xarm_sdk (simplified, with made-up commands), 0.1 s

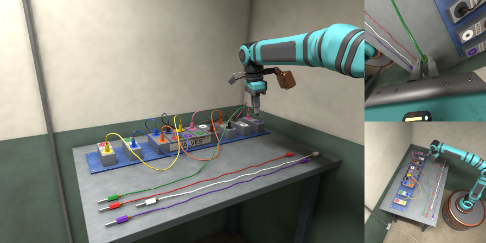R 676 -216 179, -7 -14 -99, 90 -44 0, 14. Base. Camera 8 513 452, 82 -47 -32, -50 -87 0
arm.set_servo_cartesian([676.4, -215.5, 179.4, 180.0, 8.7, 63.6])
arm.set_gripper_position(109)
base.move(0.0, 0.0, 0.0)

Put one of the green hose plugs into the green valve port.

arm.set_servo_cartesian([705.9, -167.8, 205.1, 180.1, -2.1, 57.1])
arm.set_gripper_position(1)
base.move(0.0, 0.1, 0.0)
